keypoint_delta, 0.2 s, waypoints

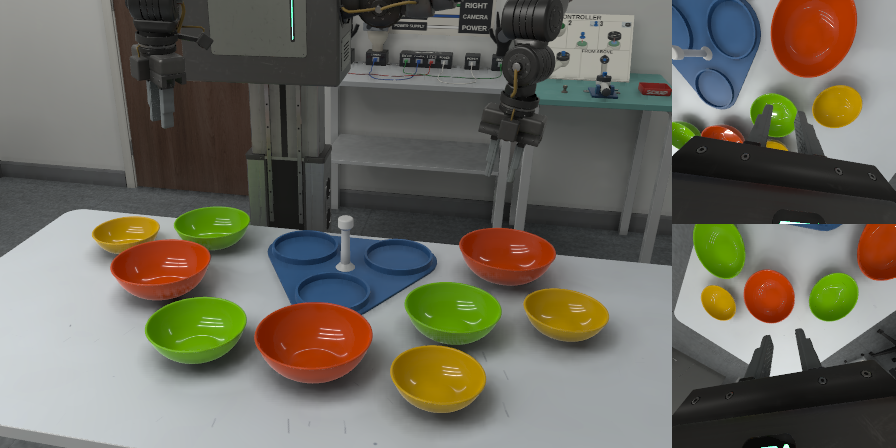R -314 338 1187, -6 100 7, 64 10 -76, 32. L 312 453 1212, -13 99 5, 90 14 -41, 32. Base. Camera 739, 0 42 91, 100 0 0

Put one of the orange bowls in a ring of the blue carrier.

R483519497508499513494502504 L535541511492500503496497510 B500500500
